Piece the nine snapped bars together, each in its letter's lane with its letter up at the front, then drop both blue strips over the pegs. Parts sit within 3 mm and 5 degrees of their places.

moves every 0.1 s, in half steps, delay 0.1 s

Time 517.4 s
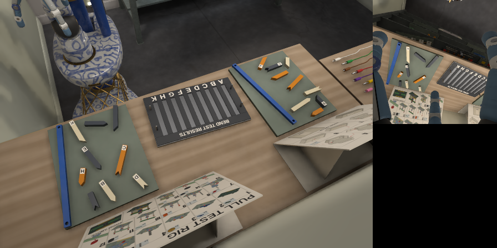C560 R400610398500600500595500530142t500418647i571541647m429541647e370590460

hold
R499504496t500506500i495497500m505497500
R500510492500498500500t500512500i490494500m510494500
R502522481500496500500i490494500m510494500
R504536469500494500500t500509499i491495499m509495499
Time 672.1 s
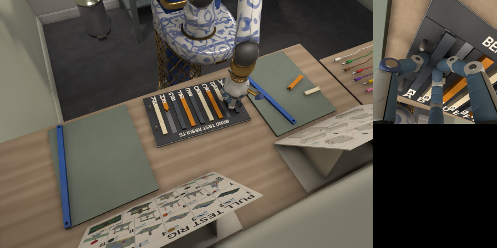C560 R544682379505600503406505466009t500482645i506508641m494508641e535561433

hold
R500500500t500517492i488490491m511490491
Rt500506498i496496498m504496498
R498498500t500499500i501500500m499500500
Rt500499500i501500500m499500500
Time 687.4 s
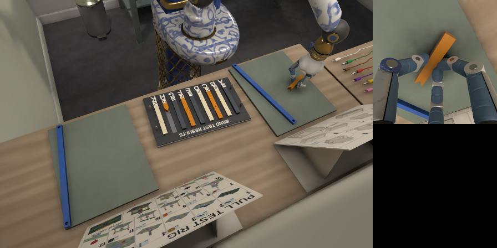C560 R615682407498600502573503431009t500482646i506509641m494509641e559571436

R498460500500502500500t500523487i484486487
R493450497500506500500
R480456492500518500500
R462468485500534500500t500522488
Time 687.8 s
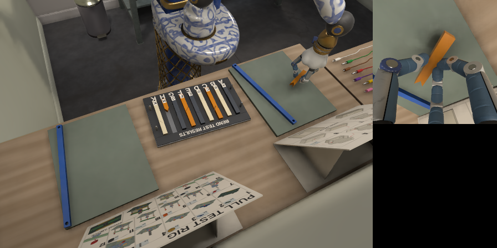C560 R614674407498600502571503430009t500482646i506508642m495509642e556568438

R443482479500552502500
R427494472500566502500
R413500467500578500500
R407500466500584500500
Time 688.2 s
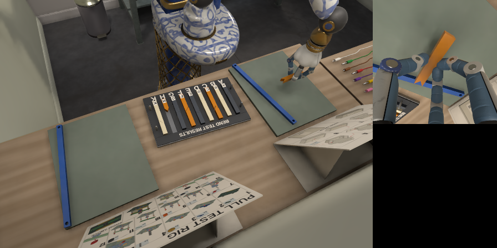C560 R602670402499600503540503408009t500482646i506508642m495509642e549562441

R405498466502584502500
R405498466502584502500
R407500466500584500500
R405500466500584502500
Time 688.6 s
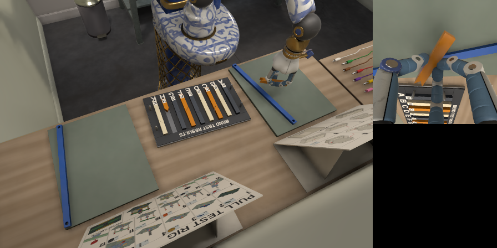C560 R582670394501600504476504403009t500482646i506508642m495509642e541558443

R407498466500584502500
R410500468500580502500
R421500471500570500500
R436500476498558500500
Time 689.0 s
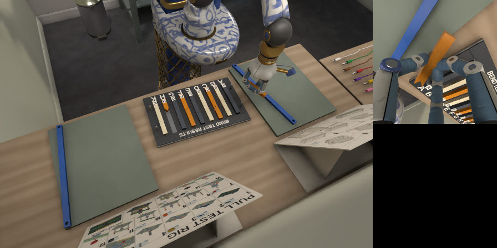C560 R561670387503600503423504437009t500482646i506508642m495509642e535556443

R456498485498540502500
R476498491500522502500
R489500496500510502500
hold
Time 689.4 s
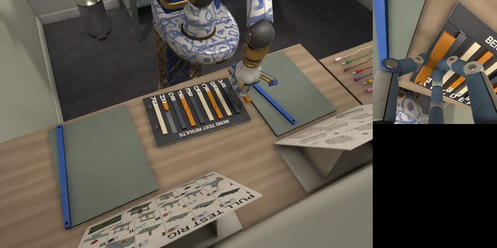C560 R551670383504600502406504465009t500482646i506508642m495509642e533555442

hold
hold
hold
B500495500
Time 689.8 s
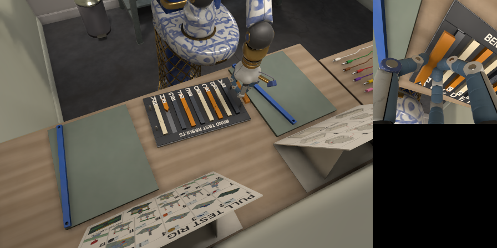C560 R550670383503600501406504467009t500482646i506508642m495509642e533555442

B499488500
B498479500
B498471500
B497464500
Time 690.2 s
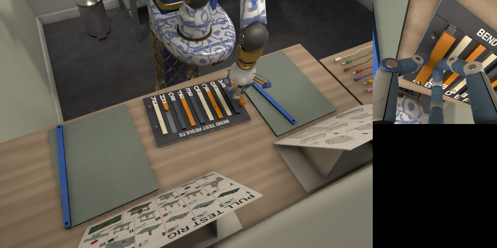C560 R544670381503600501406503466009t500482646i506508642m495509642e529555440

B496458500
B496453500
B496450500
B496447500
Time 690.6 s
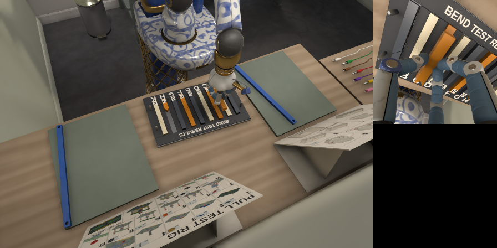C560 R526670374503600501406504466009t500482646i506508642m495509642e512555434

B496447500
B496448499
B496450499
B496453500
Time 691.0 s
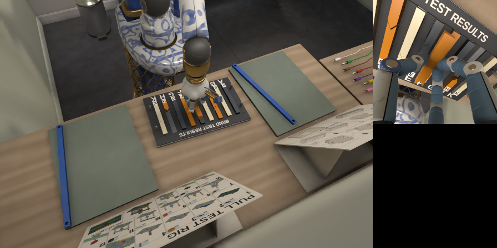C560 R504670365503600501406504467009t500482646i506508642m495509642e490555425

B497458500
B497465500
B498472500
B498480500
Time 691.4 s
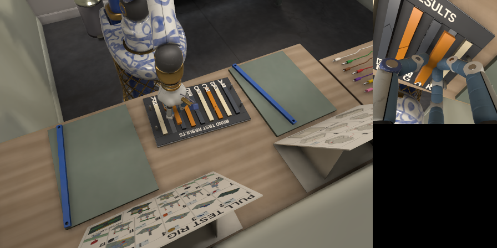C560 R487670359503600502406504467009t500482646i506508642m495509642e472555419

B499488500
hold
hold
R506530501500502498500
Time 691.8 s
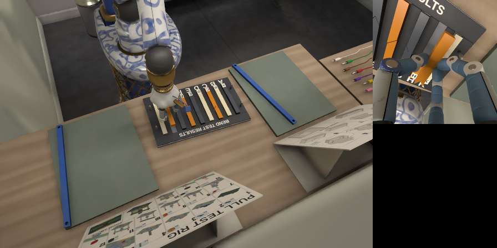C560 R483670357503600502406504467009t500482646i506508642m495509642e466555417

R511558502499504496500
R508552500
R502532502
R499518504
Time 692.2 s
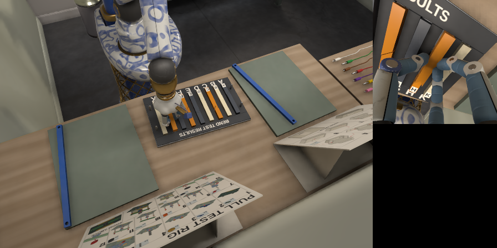C560 R485680357505600501405505468009t500482646i506508642m495509642e469558412

R497510505
R499508504
R500508502
R500506500
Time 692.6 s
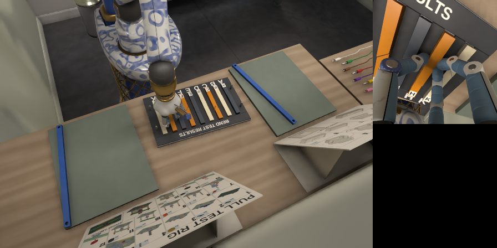C560 R485682358505600501405505468009t500482646i506508642m495509642e470559410

hold
hold
R500502500t500512495i492492494m508492494
Rt500499500i499500500m501500500
Ri501500500m499500500
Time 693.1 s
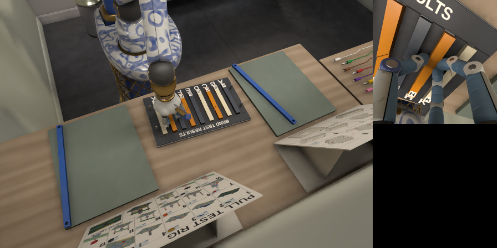C560 R485682358505600501405506468009t500482646i506509642m495509642e470559410

R500502500t500498500i501501500m499501500
R500500500t500498500i502500500m498500500
R500496500t500497500i502501500m498501500
R500484500t500492500i510503502m489503502
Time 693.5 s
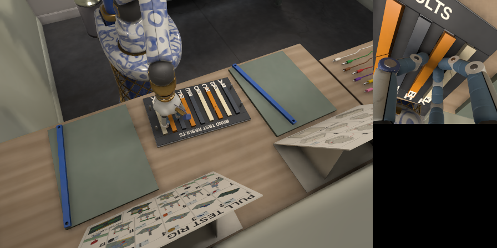C560 R485682358505600501405505468014t500480646i508510643m493511642e470559410

R500470500i513503503m487503503
R500456500t500496501m488502503
R500452500i507501502m492501502
R500460500i504501501
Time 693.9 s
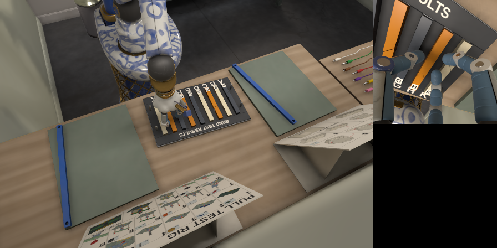C560 R485676358505600501405505468032t500473646i519513645m482513645e468557414

R500474500m498500501
R500488500m499500501
R500496498m499500501
hold
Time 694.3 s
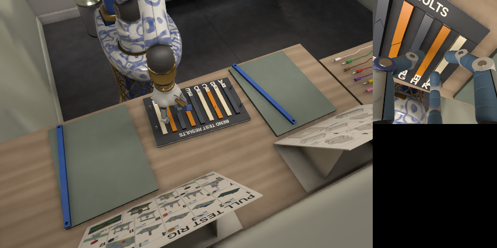C560 R485670358505600501405505468036t500473647i522513646m478513646e466555417

R500500500
Ri501500501
Rt500492502i508504503m493504502
Rt500478504i523513505m478513504
Rt500459503i536520502m464521502
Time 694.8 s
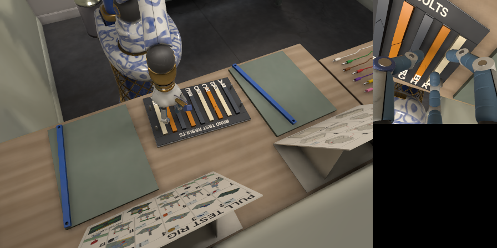C560 R485670358505600501405505468044t500470648i526515648m474515648e466555417

Rt500456499i538522498m460523498
Rt500466496i530517495m470517496
Rm483510496
Rt500492498
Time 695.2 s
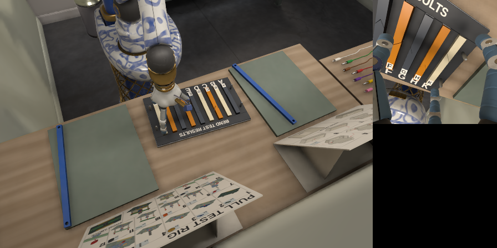C560 R485670358505600501405505468138t500422648i567538648m433539648e466555417

Rt500497499
hold
R498500498t500506500i497498500m502499500
R489500494t500512500i492496500m507496500
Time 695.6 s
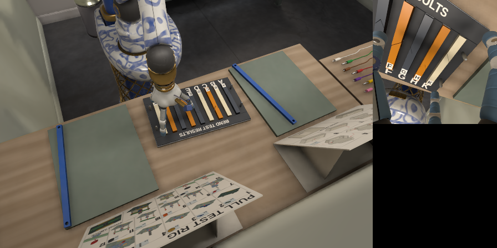C560 R485670358505600501405505468142t500418647i571541646m429541647e466555417

R477498486t500512500i489494500m510494500
R454498473500500502500t500509500i490494500m509495500
R431500461t500506500i490494500m509495500
R410500449t500505500i490494500m509495500
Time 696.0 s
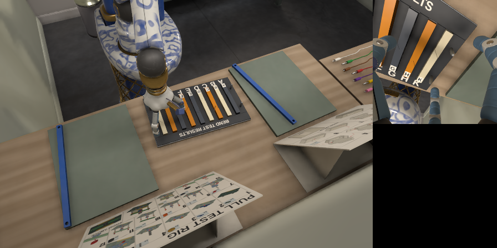C560 R477670353504600501405505468122t500431647i559534647m440535647e465555415

R394500440498500502500t500505500i490494500m509495500
R387500436t500506500i490494500m509495500
R384500434498500502500t500507500i490494500m509495500
R384500434499498504500t500507500i490494500m509495500
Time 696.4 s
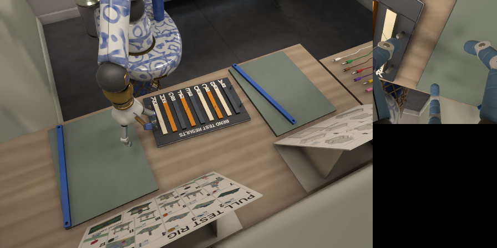C560 R453670340504600501405504468100t500438647i547527647m450529647e460559406

R387500436t500508500i490494497m509494500
R387500436498500502500t500508499i490494492m510494497
R384500434498500502500t500508499i490494489m510494493
R386502434t500508499i489494488m511494489
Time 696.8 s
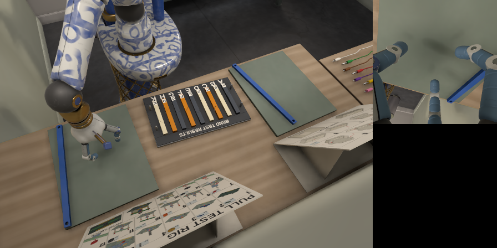C560 R428670325502600501406502467075t500448647i535520642m461522646e451567393

R391506437497500505500t500510496i491495492m511494488
R405514446t500512492i496498496m509495492
R424520457t500512490i497499499m503498496
R446520468t500513490i499499500m502499499
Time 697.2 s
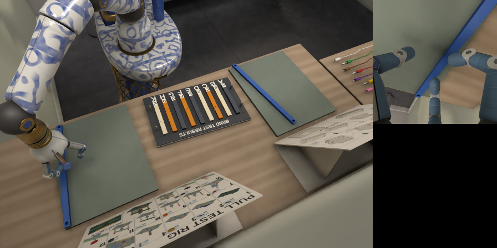C560 R405672312500600501406501467050t500461641i525515632m474515633e439579381

R469516480t500509497i497498499m504498498
R488508490t500504502i491494496m511494495
Rt500495502i500500501m501499500
R500500500t500499496i502501501m498501501
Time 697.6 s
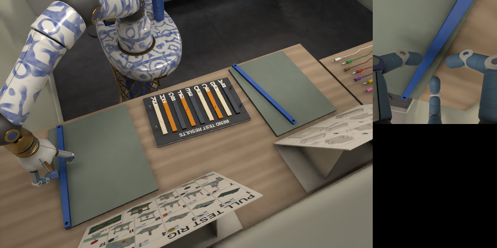C560 R399675308500600500406500467035t500471637i520512631m480512631e434587377

Rt500501495
R500504500t500504497
R500524502500498500500t500502499i495497498m505497498
R500546502t500506498i488494494m512493494
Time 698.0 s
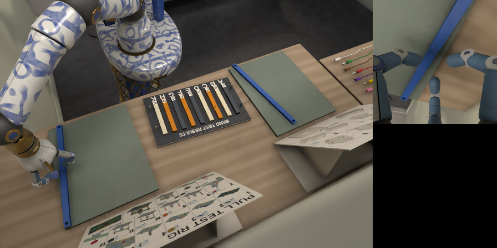C560 R399676308500600500406500467040t500471633i524514632m476514632e434587377

R500550500t500501500i501501501m499501501
R500540500i505503502m495503502
R500526500
R502514500
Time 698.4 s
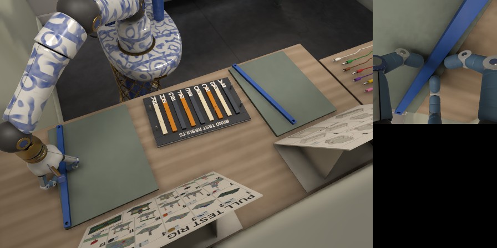C560 R399686309500600500406500466036t500473633i522513632m478513632e433590375

R502506500
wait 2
Rt500506500i496497500m504498500
R500504500
hold
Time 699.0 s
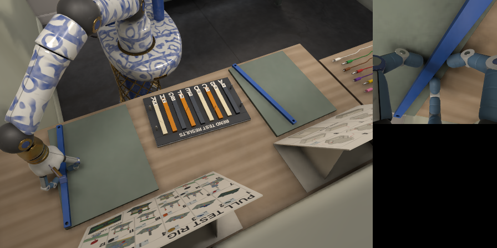C560 R399687309500600500406500466038t500473632i523514632m476514632e433591374

Rt500503500i496498500m504498500
Rt500500499i497498499m503498499
Rt500506496i490494494m510494494
Rt500512493i484490489m516490489
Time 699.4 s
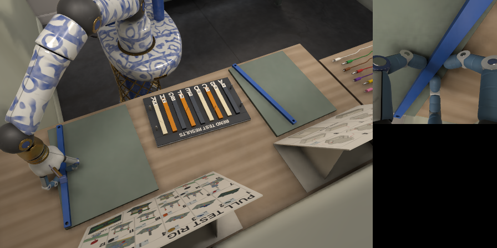C560 R399687309500600500406500466028t500478632i519511632m481512632e433591374

Ri485491489
Rt500509497i493494496m506494497
Rt500507497i501495501m498495501
R500498500i504495502m496495502
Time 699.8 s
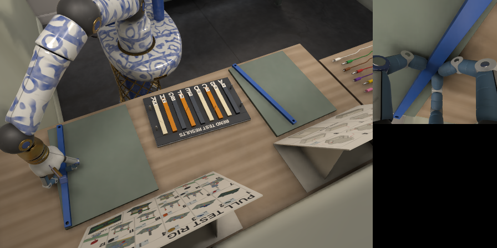C560 R399687309500600500406500466014t500479631i508509627m492509627e433591374

Ri505494501m495495501
hold
hold
Ri503494500
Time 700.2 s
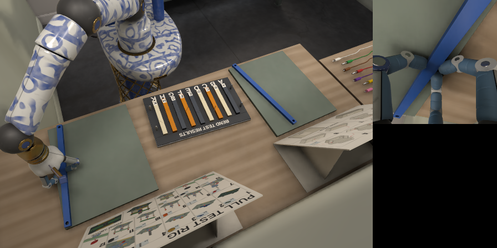C560 R399687309500600500406500466017t500479632i510509629m489509629e433591374

R500498500
R500494500
R500480500
R502466500i503494500m498494500
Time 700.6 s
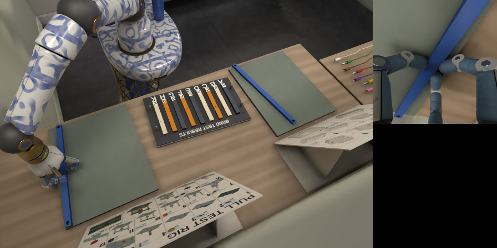C560 R399686309500600500406500466018t500479632i511509630m488509630e433591374

R504450501500498500500
R507440505500496500500
R523446512500490500500
R543462520500482500500
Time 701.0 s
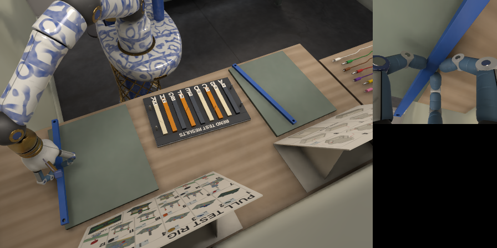C560 R400675309500600500407500464018t500479632i512509631m487509630e434586377

R570478531500474500500
R590492541502466500500
R604498548502460500500
R610498549500458500500
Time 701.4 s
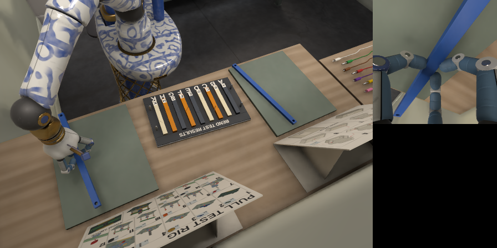C560 R417671317500600500417499444018t500479632i513509631m487509630e442575384

R613498550500456500500
R613498552502456500500
R613498550502456500500
R611498551502456500500
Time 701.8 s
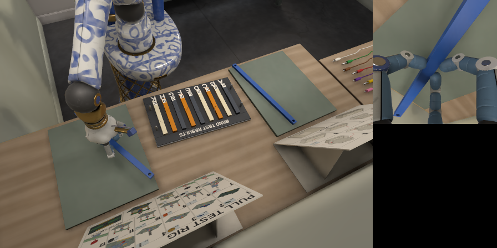C560 R442672328499600499440499420019t500479632i513509631m487509630e452565395

R613498550502456500500
R613498550502456500500
R613498550502456498500
R613498550502458498500
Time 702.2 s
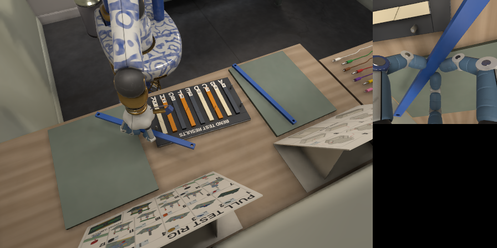C560 R467672340499600499471499404019t500479632i513508631m487509630e459560404

R613498550502458500500t500508494m498495499
R611498551502456500500
R611500551502456498500
R606502550500458498500
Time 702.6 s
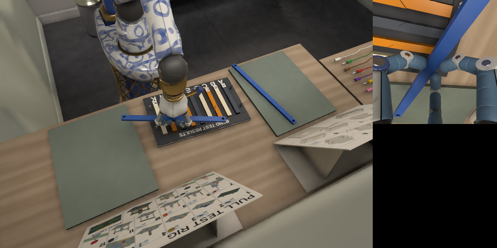C560 R492671351499600499505499400019t500479632i513508631m487509630e465559409

R592506542500464500500
R576508533502470500500
R554508524502480498500
R530506514500488498500
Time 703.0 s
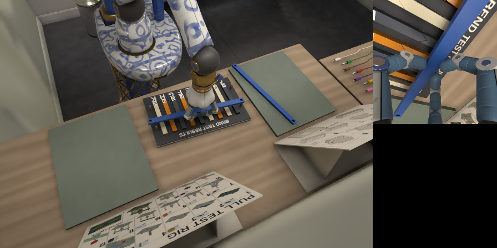C560 R511673360499600500530500405019t500479632i513508631m487509630e473560411

R511502506
R502500502
hold
hold
hold
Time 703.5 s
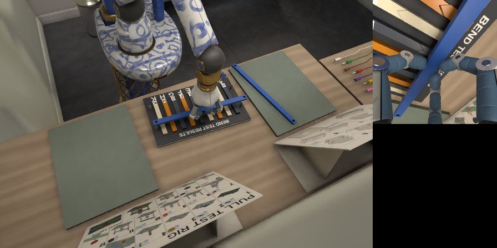C560 R514674361500600499534499406019t500479632i513508631m487509630e474561411

hold
R498498498
hold
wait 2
R498510498494500499500
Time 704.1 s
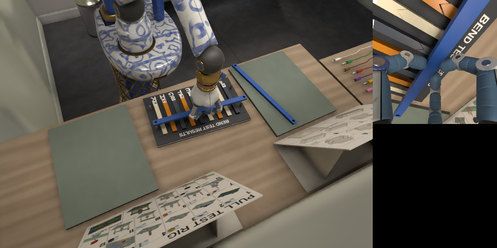C560 R514674361500600499534499406019t500479632i513508631m487509630e474560411

R497520496487500499500
R500516500491502498500
R500510502
R500510500
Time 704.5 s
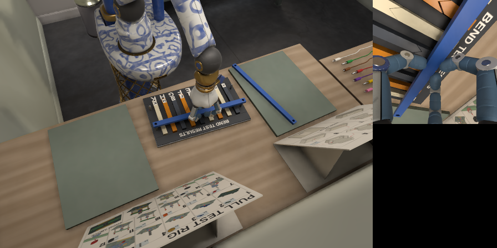C560 R514677361501600493533493406019t500479632i513508631m487509630e475560411

R500512500
R500514500
R500514500
R498514500
